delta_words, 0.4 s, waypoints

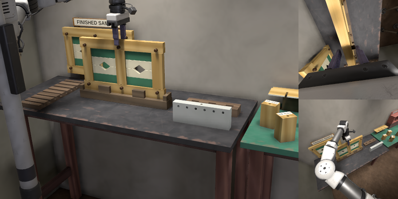R -140 355 1579, 0 100 0, -45 0 -89, 45. Base. Camera 630, -2 37 93, 100 4 0

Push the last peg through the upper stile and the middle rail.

R up 16 near 2 tipaway 0 open 1 B500500500
